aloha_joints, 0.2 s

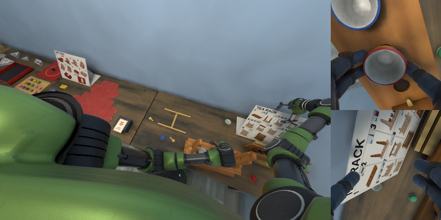R joints 37 47 56 35 -77 120, 681 -592 1070, 8 -4 -100, -92 -38 -6, 73, tips 0 -46 146, 12 45 146, -12 45 146. L joints -68 15 88 -26 -74 -138, 322 -252 939, -2 1 -100, 90 -44 -2, 46, tips 0 32 145, 12 -32 146, -12 -31 147. Torso joints 730. Base. Camera 98 19 1720, 48 17 -86, 33 -94 0
[-1.183, 0.265, 1.544, -0.448, -1.291, -2.405, 0.37, 0.000, 0.032, 0.145, 0.012, -0.032, 0.146, -0.012, -0.031, 0.147, 0.643, 0.828, 0.981, 0.613, -1.351, 2.091, 0.58, 0.000, -0.046, 0.146, 0.012, 0.045, 0.146, -0.012, 0.045, 0.146, 0.730, 0.000, 0.000, 0.000]

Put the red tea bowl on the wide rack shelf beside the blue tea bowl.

[-1.184, 0.262, 1.516, -0.453, -1.263, -2.390, 0.25, 0.000, 0.023, 0.144, 0.012, -0.024, 0.146, -0.012, -0.024, 0.146, 0.643, 0.828, 0.980, 0.613, -1.350, 2.091, 0.59, 0.000, -0.046, 0.146, 0.012, 0.045, 0.146, -0.012, 0.045, 0.146, 0.730, 0.000, 0.000, 0.000]
